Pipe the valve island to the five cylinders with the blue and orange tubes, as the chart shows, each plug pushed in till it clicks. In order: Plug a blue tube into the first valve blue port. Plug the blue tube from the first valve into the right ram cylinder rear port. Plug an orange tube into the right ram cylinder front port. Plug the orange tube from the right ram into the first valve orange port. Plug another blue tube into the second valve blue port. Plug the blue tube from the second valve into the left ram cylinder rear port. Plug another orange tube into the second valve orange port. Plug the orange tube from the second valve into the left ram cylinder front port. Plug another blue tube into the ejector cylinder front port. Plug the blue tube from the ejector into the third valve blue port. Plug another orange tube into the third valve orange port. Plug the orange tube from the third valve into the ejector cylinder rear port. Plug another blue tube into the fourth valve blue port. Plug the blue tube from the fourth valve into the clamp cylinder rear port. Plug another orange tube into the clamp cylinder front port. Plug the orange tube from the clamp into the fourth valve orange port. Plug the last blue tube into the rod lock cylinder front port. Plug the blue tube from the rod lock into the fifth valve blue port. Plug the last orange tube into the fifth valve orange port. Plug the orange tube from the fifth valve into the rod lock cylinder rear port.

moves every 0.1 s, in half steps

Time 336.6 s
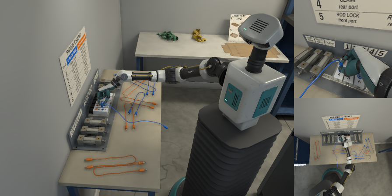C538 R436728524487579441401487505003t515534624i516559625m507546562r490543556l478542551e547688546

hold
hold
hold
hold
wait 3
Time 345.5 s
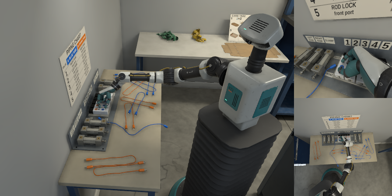C538 R437733524491573433400493506011t515529624i515565626m507544575r490540566l479539560e545688543

R502494500502500484500
R502494498
R502494500503500494500
hold
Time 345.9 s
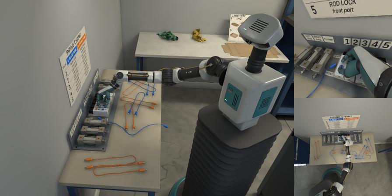C538 R436733524497575434400501506011t515529624i515565626m507544575r490540566l479539560e542687541

hold
hold
R510498501498500502500
R517500504t500505500i500494500
R515498506
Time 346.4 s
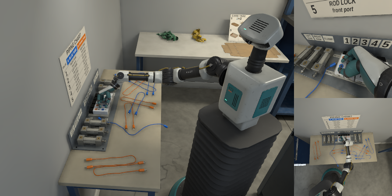C538 R438733525496575433400500506009t515530624i515564626m507544575r490540566l479539560e543687542

Rt500505500i501493500
Rt500505500i501493500
Rt500504500i501493500
Rt500504500i501494499
